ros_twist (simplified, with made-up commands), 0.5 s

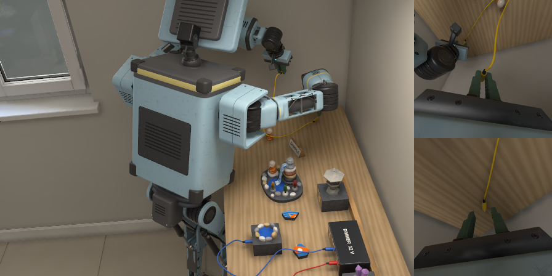R 620 -217 68, 26 2 -97, -5 100 1, 36. L 522 -103 307, 41 3 -91, -9 100 -1, 11. Base. Camera -1128 -1061 1398, 60 52 -60, 59 -80 -10

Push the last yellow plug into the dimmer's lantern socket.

right_twist: {linear: {x: 0.026, y: 0.005, z: -0.090}, angular: {x: 0.00, y: 0.01, z: -0.28}}
right_gripper: {position: 0.036}
left_twist: {linear: {x: 0.000, y: 0.000, z: 0.000}, angular: {x: 0.00, y: 0.00, z: 0.00}}
left_gripper: {position: 0.000}
cmd_vel: {linear: {x: 0.000, y: 0.000}, angular: {z: 0.000}}
